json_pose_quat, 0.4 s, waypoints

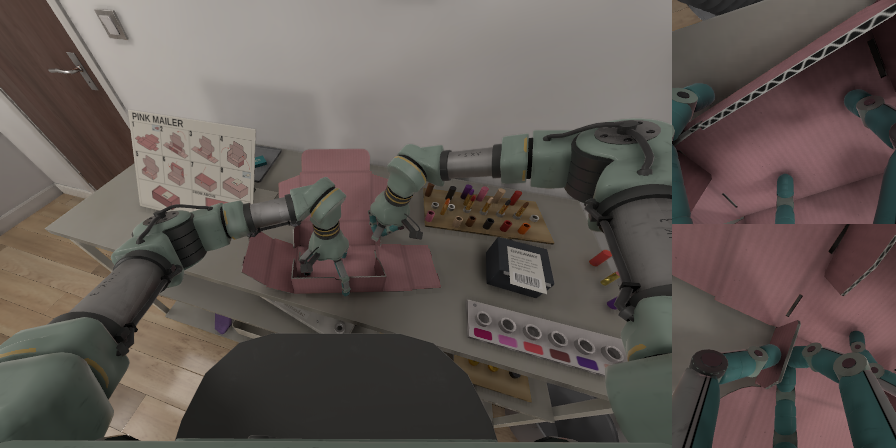R 544 -115 72, 11 14 -98, -5 99 14, 4, tips 0 -12 143, 7 5 143, -7 6 142. L 455 11 21, -9 -7 -99, 0 100 -7, 117, tips 0 65 147, 64 -35 145, -55 -30 147. Base. Head 0 49. Camera 100 -1 615, 66 0 -75, 0 -100 0
{"right": {"position": [0.544, -0.115, 0.072], "rotation": [0.056, -0.020, 0.996, 0.070], "gripper": 0.004, "thumb": [0.000, -0.012, 0.143], "index": [0.007, 0.005, 0.143], "middle": [-0.007, 0.006, 0.142]}, "left": {"position": [0.455, 0.011, 0.021], "rotation": [0.047, -0.003, -0.998, 0.033], "gripper": 0.117, "thumb": [0.000, 0.065, 0.147], "index": [0.064, -0.035, 0.145], "middle": [-0.055, -0.030, 0.147]}, "base": [0.000, 0.000, 0.000], "head": [0.003, 0.851]}

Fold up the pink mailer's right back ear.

{"right": {"position": [0.544, -0.115, 0.069], "rotation": [0.054, -0.020, 0.996, 0.072], "gripper": 0.027, "thumb": [0.000, -0.022, 0.146], "index": [0.019, 0.011, 0.146], "middle": [-0.018, 0.011, 0.146]}, "left": {"position": [0.452, 0.014, 0.005], "rotation": [0.059, 0.003, -0.998, 0.034], "gripper": 0.120, "thumb": [0.000, 0.069, 0.147], "index": [0.057, -0.033, 0.147], "middle": [-0.058, -0.033, 0.147]}}
